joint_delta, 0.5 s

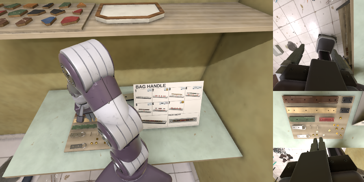R joints 20 9 11 125 1 36 28, 341 -287 193, 0 1 -100, -75 -66 -1, 7. L joints 5 10 18 115 0 37 -5, 381 219 182, 0 0 -100, 0 -100 0, 94. Torso joints 719. Base. Head -64 47. Camera -23 -72 775, 30 -62 -73, -90 -44 0

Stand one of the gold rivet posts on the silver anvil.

R544531553523494394189501 B500500500
